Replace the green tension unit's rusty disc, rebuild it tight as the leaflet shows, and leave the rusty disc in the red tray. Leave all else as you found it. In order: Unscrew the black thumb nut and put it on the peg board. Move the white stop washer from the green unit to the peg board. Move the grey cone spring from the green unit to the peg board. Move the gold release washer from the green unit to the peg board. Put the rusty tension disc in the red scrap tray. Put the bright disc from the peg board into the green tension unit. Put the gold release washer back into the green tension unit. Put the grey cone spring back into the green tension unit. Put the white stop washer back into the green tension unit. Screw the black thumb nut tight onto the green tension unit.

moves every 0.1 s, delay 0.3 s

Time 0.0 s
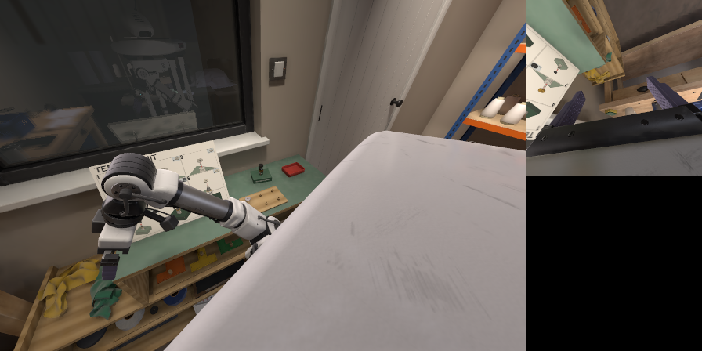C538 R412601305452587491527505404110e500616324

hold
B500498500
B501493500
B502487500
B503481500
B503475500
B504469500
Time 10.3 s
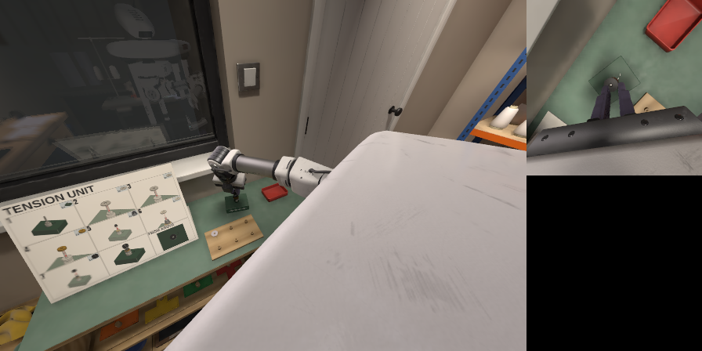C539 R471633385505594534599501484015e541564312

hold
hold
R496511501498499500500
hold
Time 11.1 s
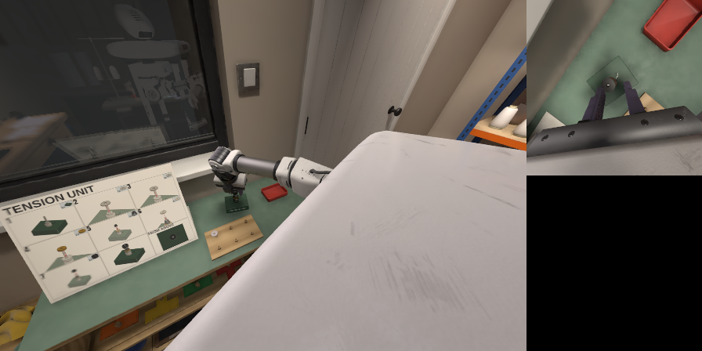C539 R471633385505594534599501483034e541564312

R500505502492501501500
R500502502488501502500
R499502503486500502500
R498502504485500502500
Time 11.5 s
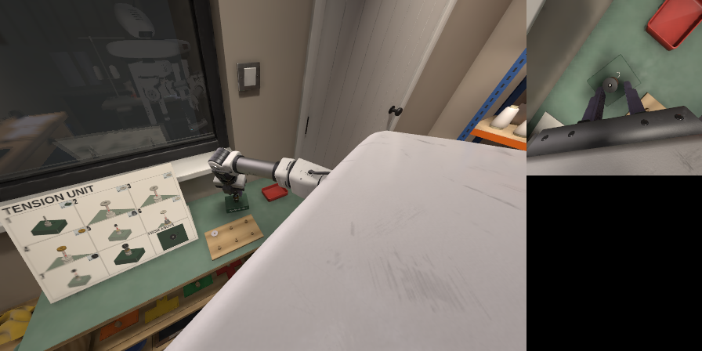C539 R471635385505595532599500484034e541565313

R498501503485500502500
R498500502489500502500
R498500501493503502500
R499500501496521501500
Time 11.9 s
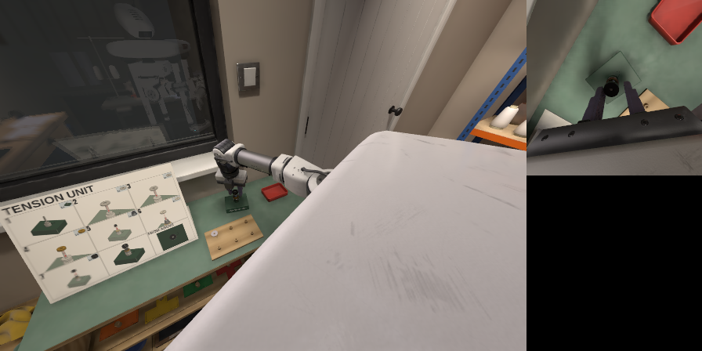C539 R471636386502599513599500483034e535568317

R500500501498540501500
R501500500500548500500
R501500500500550500500
R500500500500550500500
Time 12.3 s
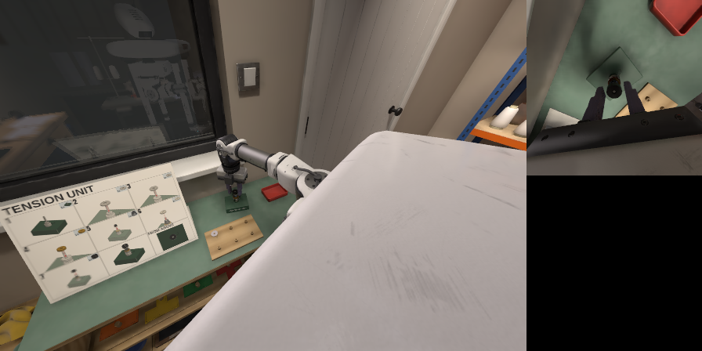C539 R470636386500600500595500470034e531570320

R500500500500550500500
R500500500500550500500
R500500500500550499500
R500500500500550499500
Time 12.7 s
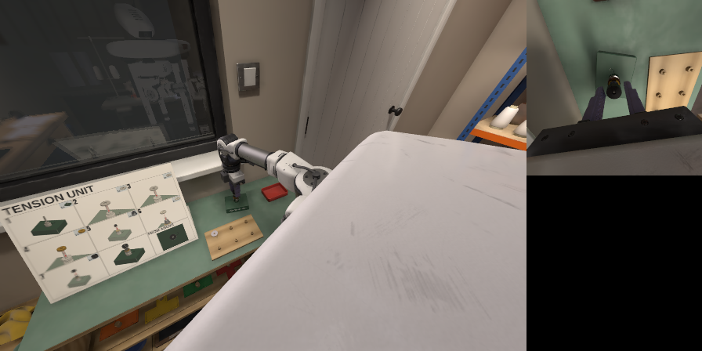C539 R470636387500600499550500414034e530568319

R499500500501549500500
R500500500500549500500
R500500500500547500500
R500500500500529500500
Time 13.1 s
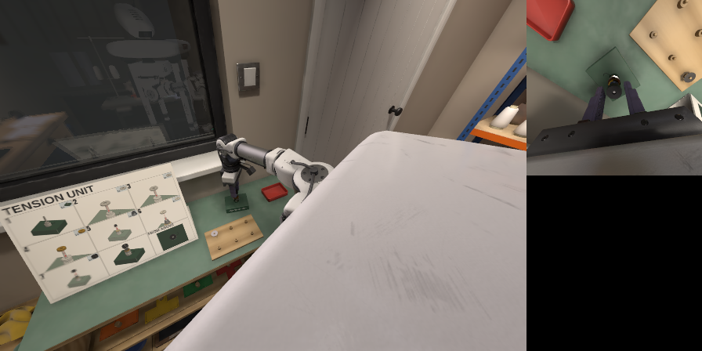C539 R470636387501600499477500403034e530565319

R500500499500510500500
R500500500
R500500500500500500481
hold
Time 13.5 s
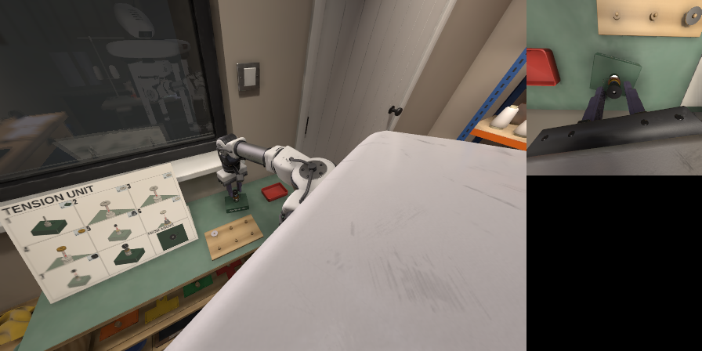C539 R470636386500600500425500434034e529563319

hold
hold
hold
hold
hold
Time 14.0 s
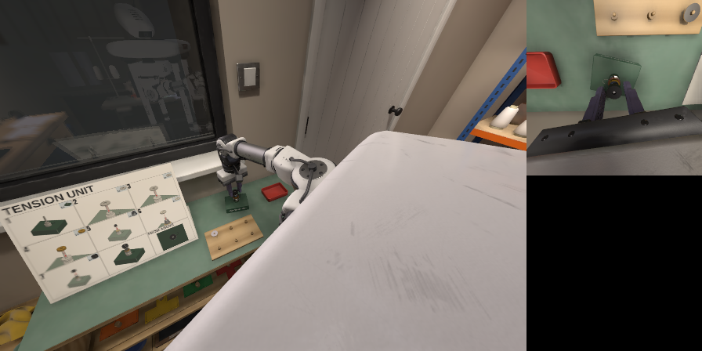C539 R470636386500600500424500435026e529563319

hold
R500500500500479500500
R500500500500458500500
R500500500500450500500
R500500500500449500500
R500500500500449500500
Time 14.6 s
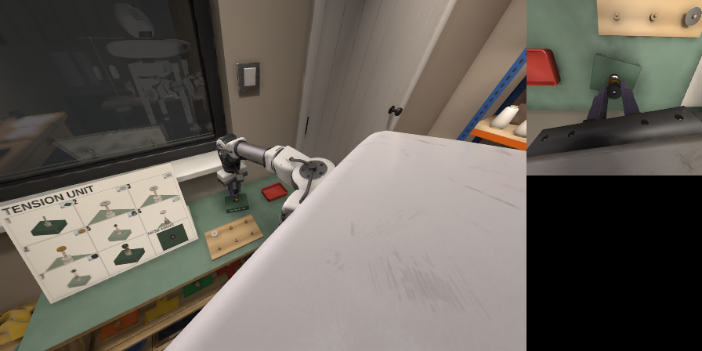C539 R470636386500600500432500426024e529563319

R500500500500450500500
R500500500500450500500
R500500500500450500500
R500500500500450500500
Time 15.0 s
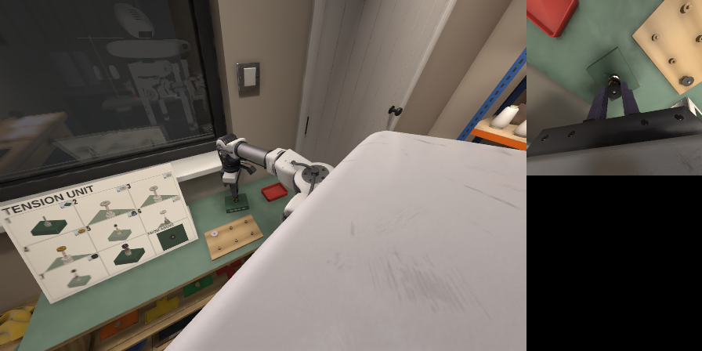C539 R470636387501600500502500400024e530566319

R500500499500449500500
R500500499499449500500
R500500499499450500500
R500500499500450500500
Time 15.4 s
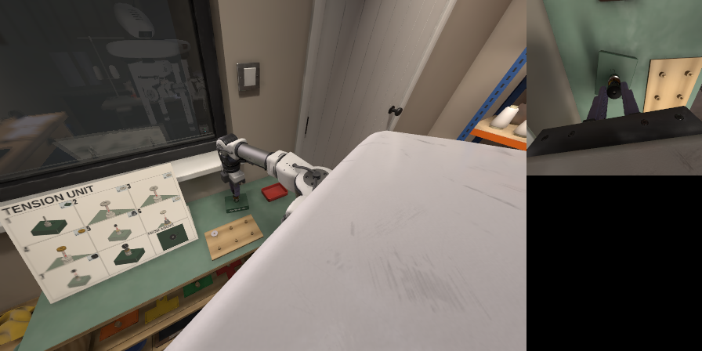C539 R470636387500600500570500428024e531569319

R500500499500450500500
R500500499499450500500
R500500499499453500515
R501500499500470500507
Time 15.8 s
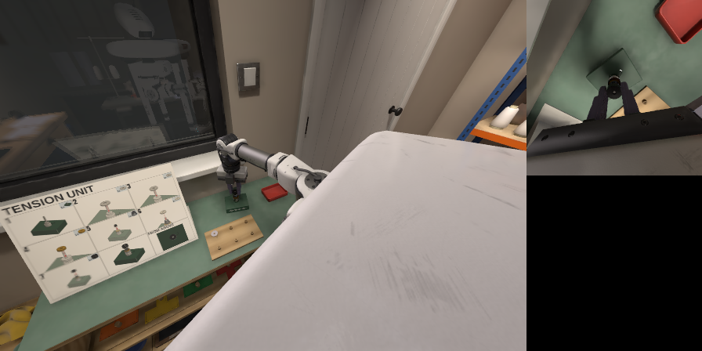C539 R470636387500600500600500496024e531571319

hold
hold
hold
hold
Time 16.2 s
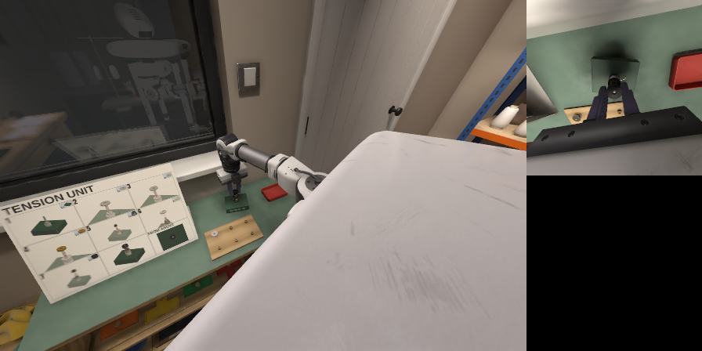C539 R470636387500600500583500556024e532573320

hold
hold
R499500500500523500500
R499500501500546500500
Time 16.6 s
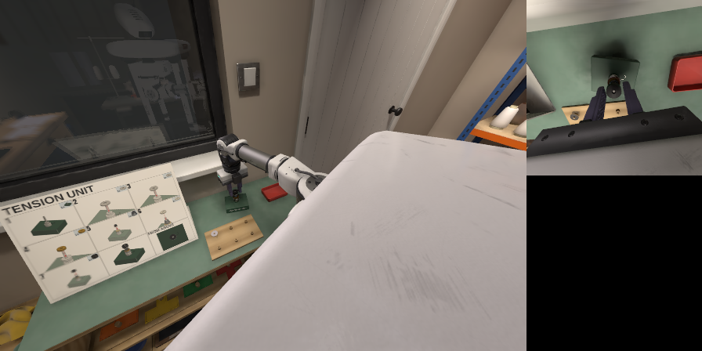C539 R470636386500600500582500557031e532573319

R500499501500554500500
R500499500500555500500
R500499500500555500500
R500500500500555500500
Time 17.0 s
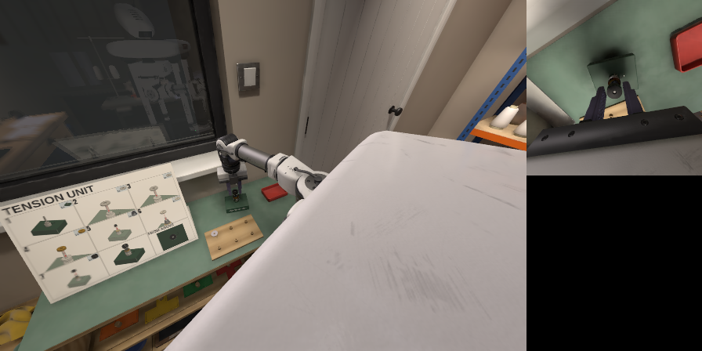C539 R470636387500600500599500516031e531572320

R500500500500555500500
R500500500500555500500
R500500500500555500500
R500500500500554500500
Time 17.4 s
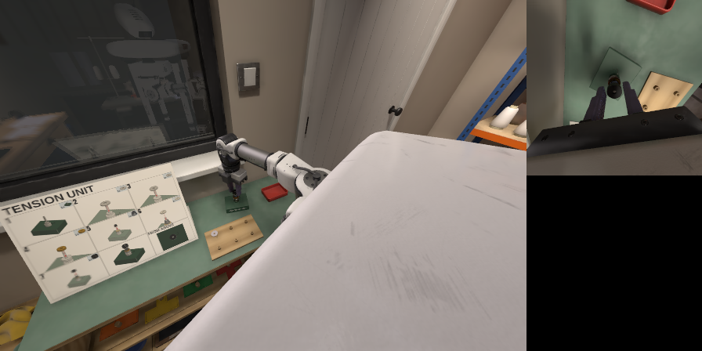C539 R470636387501600500579500438031e531570320

R500500500500554500500
R500500500500555500500
R500500500501555500500
R500500500501555500500
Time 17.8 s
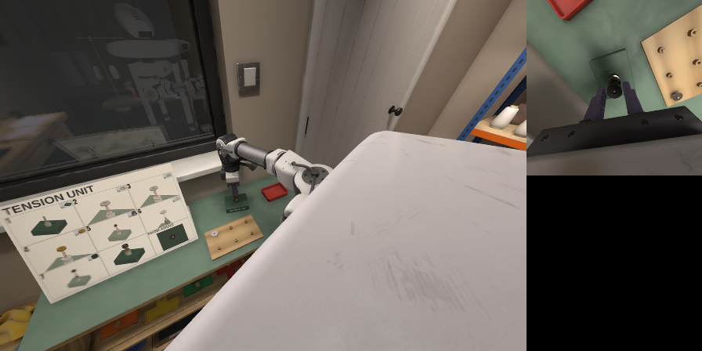C539 R470636387500600500508499400031e530567319

R500500499500555500500
R499500500500555500500
R499500500500555500500
R500500500500555500500
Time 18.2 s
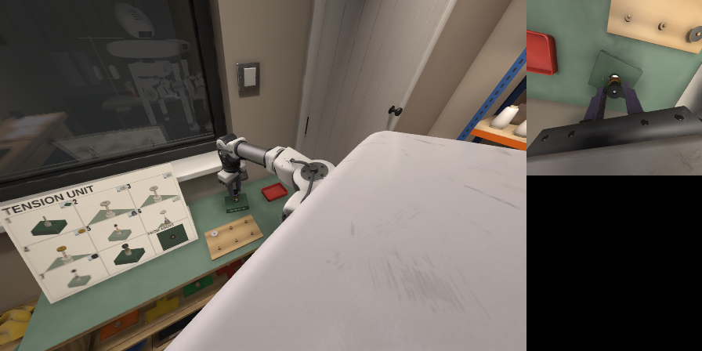C539 R470636387500600500432500427031e530564319

R501499500500555500500
R500500500500555500500
R500500500500554500500
R500500500500554500500
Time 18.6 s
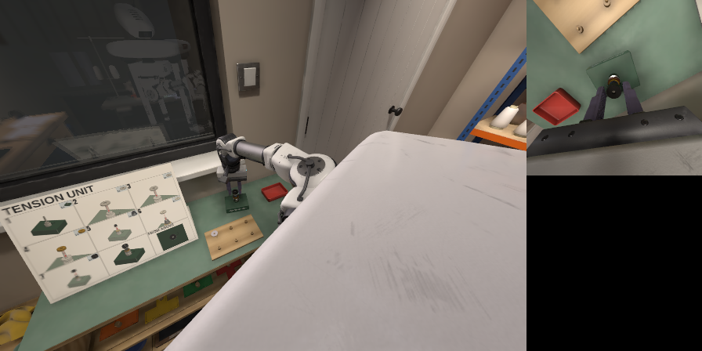C539 R470636387500600500400500501031e528560319

R500500500500555500500
R500500500500555500500
R500500500500555500500e499499500
R500499500500555500500
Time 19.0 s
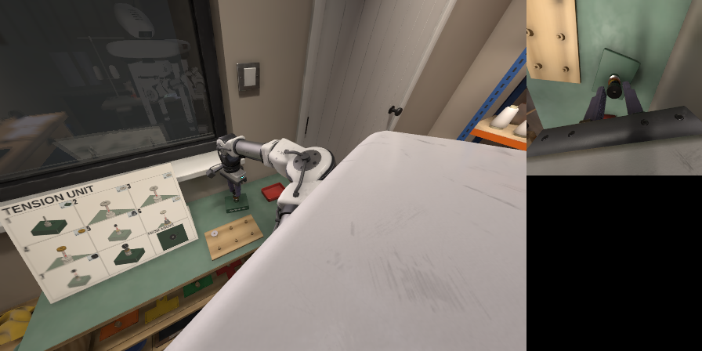C539 R470636387500600500433500574031e526556318

R500500500500555500500
R499500500500551500500e495493500
R500500500500532500500
hold
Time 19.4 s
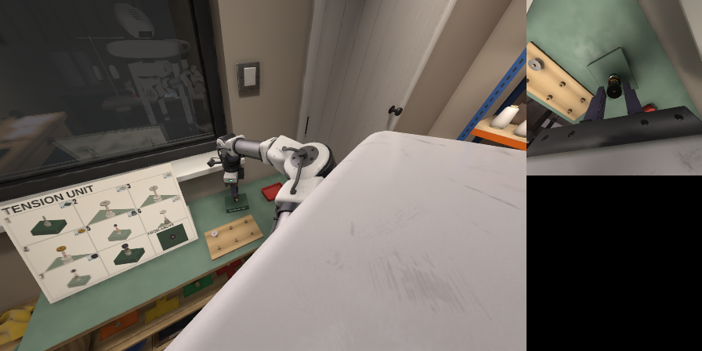C539 R470635387500600500509500600031e525554318

hold
R500500500500500500488
hold
hold
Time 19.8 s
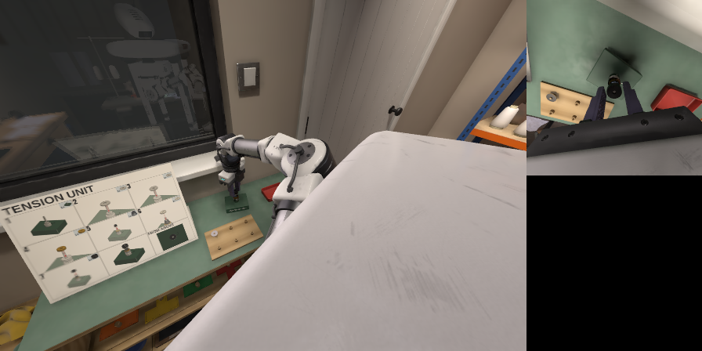C539 R470636387500600500546500589031e524552318

hold
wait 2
R500500500500496500500
R500500500500477500494
R500500500500457500500
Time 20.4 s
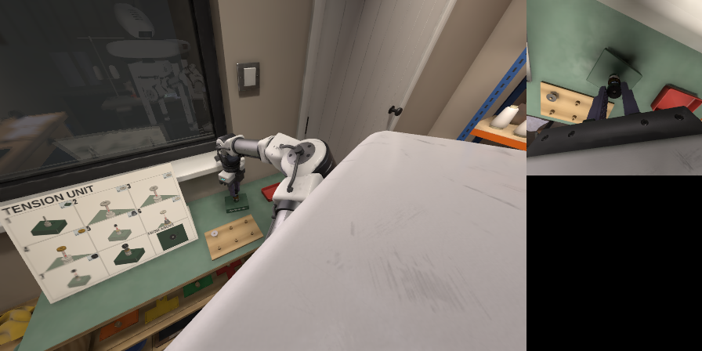C539 R470636387500600500546500589024e524552318

R500500500500447500500
R500500500500445500500
R500500500500445500500
R500500500500445500500
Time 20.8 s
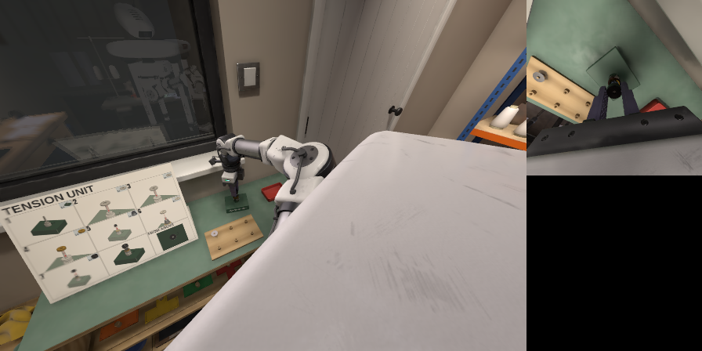C539 R470636387500600500504500600024e525554318

R500500500500445500500
R500500500500445500500
R500500500500445500500
R500500500500445500500
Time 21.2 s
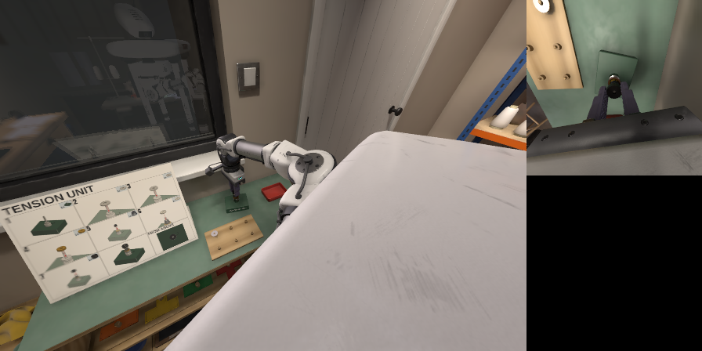C539 R470636387500600500429500570024e527558318

R500500500500445500500
R500500500500445500500
R500500500500445500500
R500500500500445500500
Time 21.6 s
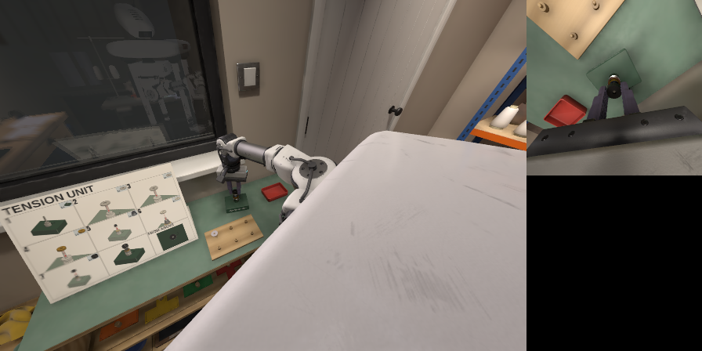C539 R470636387500600500400500495024e529562319

R500500500500445500500
R500500500500445500500
R500500500500445500500
R500500500500446500500
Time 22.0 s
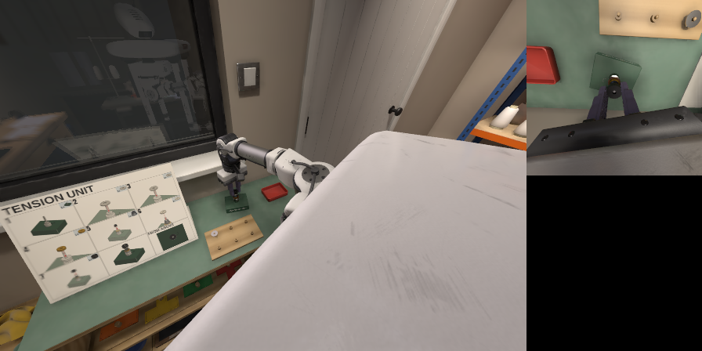C539 R470635387500600500436500423024e530565319

R500500500500445500500
R500500500500445500500
R500500500500445500500
R500500500500445500500
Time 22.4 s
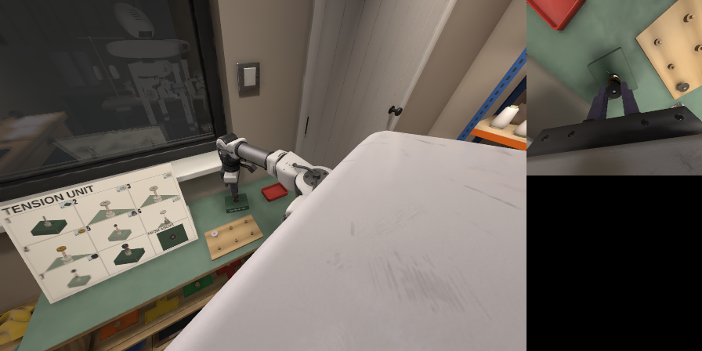C539 R470635387500600500513500401024e531568319

R500500500500445500500
R500500500500445500500
R500500500500445500500
R500500500500445500500
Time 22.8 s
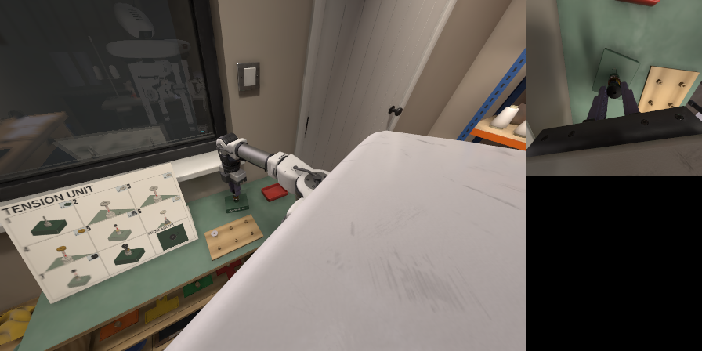C539 R470635387500600500582500442024e531571320

R500500500500445500500
R500500500500449500514
R500500500500468500507
hold
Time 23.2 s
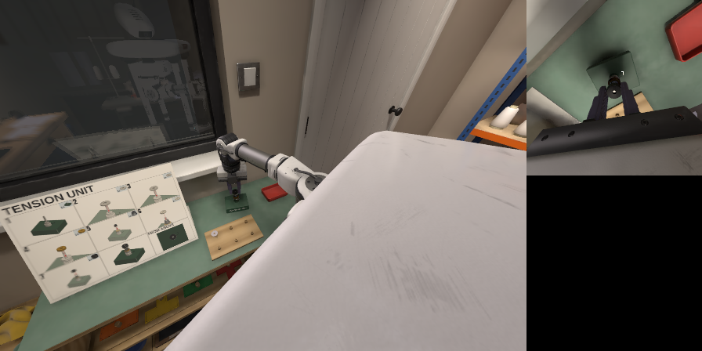C539 R470635387500600500598500521024e531573320

hold
R500500500500500500500
hold
hold
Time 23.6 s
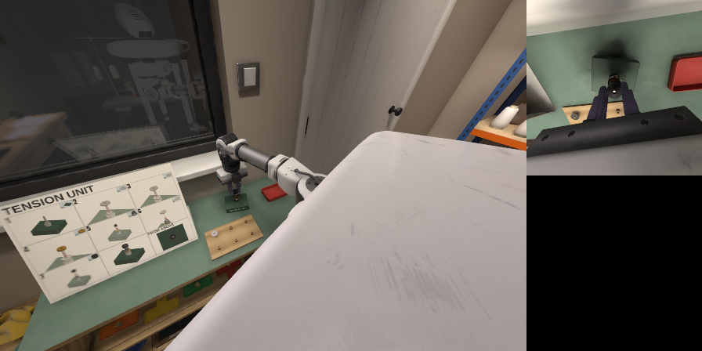C539 R470635387500600500582500557024e531574320

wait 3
R500500500500523500500
R500499500500546500500
R500499500500554500500
R500500500500555500500
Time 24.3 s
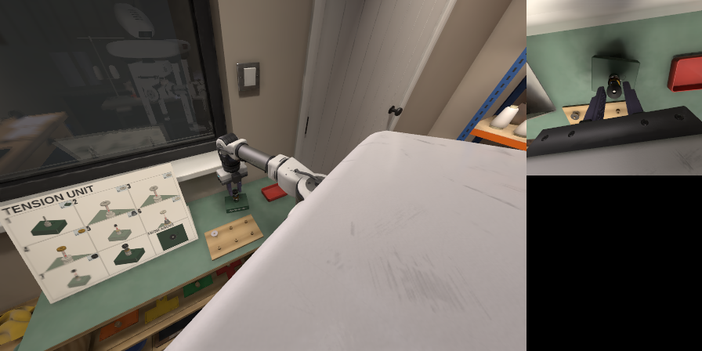C539 R470635387500600500582500557031e532574320

R500501500500555500500
R500500500500555500500
R500499500500555500500
R500500499500555500500
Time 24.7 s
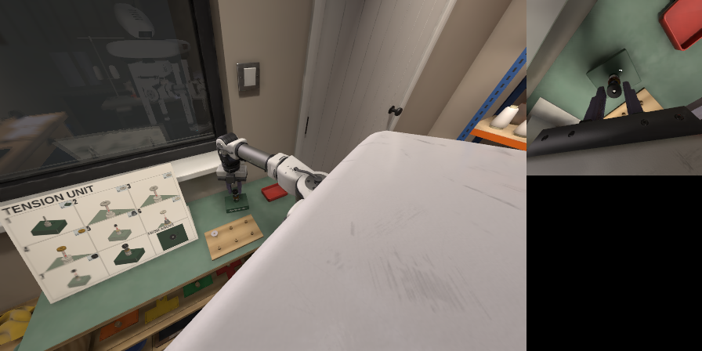C539 R470635387501600500599499485031e531572320

R500500500500555500500
R500500500500555500500
R500500500500555500500
R500500500501555500500
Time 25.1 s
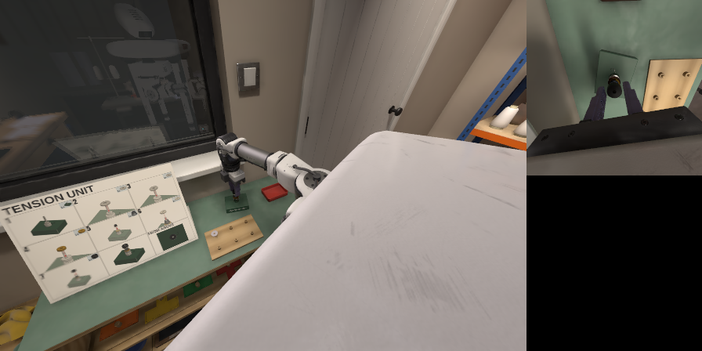C539 R470635387501600500556499417031e531570320

R500500500501555500500
R500500500500554500500
R500500500500554500500
R499500500500555500500
